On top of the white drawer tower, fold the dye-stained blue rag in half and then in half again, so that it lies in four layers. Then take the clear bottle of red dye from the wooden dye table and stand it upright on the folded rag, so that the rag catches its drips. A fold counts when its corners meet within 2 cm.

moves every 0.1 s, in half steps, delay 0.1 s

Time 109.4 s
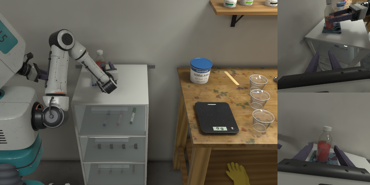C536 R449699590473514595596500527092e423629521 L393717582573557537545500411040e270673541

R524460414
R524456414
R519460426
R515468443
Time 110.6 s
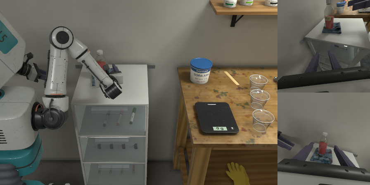C536 R456687566473514595596500527092e425622511 L393717582573557537546500411040e270673541

hold
hold
hold
hold
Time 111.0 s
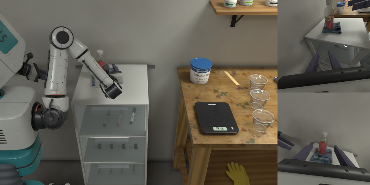C536 R456687567473514595596500527092e425622511 L393717582573557537546500411040e270673541

done
